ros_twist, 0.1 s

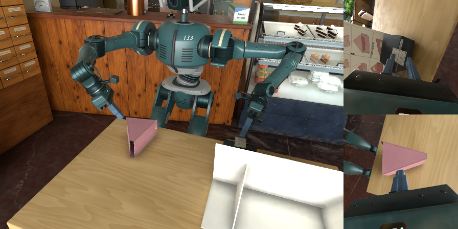R 562 -51 133, -24 49 -84, 89 46 1, 0. L 425 401 90, 75 -19 -63, -65 -6 -76, 30. Base. Camera 1206 406 602, -80 -31 -51, -38 93 4

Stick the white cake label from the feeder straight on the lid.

right_twist: {linear: {x: 0.000, y: 0.000, z: 0.000}, angular: {x: 0.00, y: 0.00, z: 0.00}}
right_gripper: {position: 0.000}
left_twist: {linear: {x: 0.005, y: 0.002, z: -0.006}, angular: {x: 0.00, y: 0.00, z: 0.00}}
left_gripper: {position: 0.030}
cmd_vel: {linear: {x: 0.000, y: 0.000}, angular: {z: 0.00}}
